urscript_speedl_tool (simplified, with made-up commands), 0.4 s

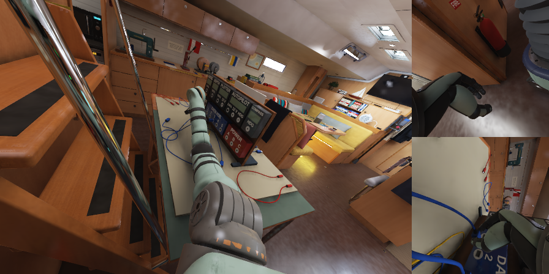R 75 327 779, 62 74 25, -37 0 93, 3, tips 12 30 104, 13 53 105, 6 38 53. L -70 863 -427, 0 100 0, 90 0 -43, 22, tips 12 -22 104, 18 -57 105, 4 -57 105. Base. Head -75 27. Camera 1233, 16 51 84, 95 -30 0

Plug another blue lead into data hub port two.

right: speedl(in_tool([-0.007, -0.003, 0.004, 0.03, 0.02, 0.04]), a=5)
right: rq_move(255)
right: set_thumb([0.000, 0.000, 0.000])
right: set_index([0.000, 0.000, 0.000])
right: set_middle([0.000, 0.000, 0.000])
left: speedl(in_tool([0.000, 0.000, 0.000, 0.00, 0.00, 0.00]), a=5)
left: rq_move(183)
left: set_thumb([0.000, 0.000, 0.000])
left: set_index([0.000, 0.000, 0.000])
left: set_middle([0.000, 0.000, 0.000])
set_base([0.000, 0.000, 0.000])
set_head([0.00, 0.00])
